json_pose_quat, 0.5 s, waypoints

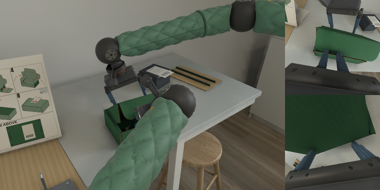R 832 58 91, -17 -26 -95, 54 78 -32, 110. L 682 137 134, 73 -21 -65, -28 -96 -1, 24. Base. Camera 270 556 567, 60 -60 -52, -71 -70 0
{"right": {"position": [0.832, 0.058, 0.091], "rotation": [0.045, -0.296, -0.942, 0.154], "gripper": 0.110}, "left": {"position": [0.682, 0.137, 0.134], "rotation": [0.058, 0.898, -0.132, 0.415], "gripper": 0.024}, "base": [0.000, 0.000, 0.000]}

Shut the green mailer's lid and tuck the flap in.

{"right": {"position": [0.828, 0.058, 0.086], "rotation": [0.043, -0.314, -0.940, 0.126]}, "left": {"position": [0.706, 0.130, 0.094], "rotation": [0.060, 0.897, -0.130, 0.417]}, "base": [0.000, 0.000, 0.001]}
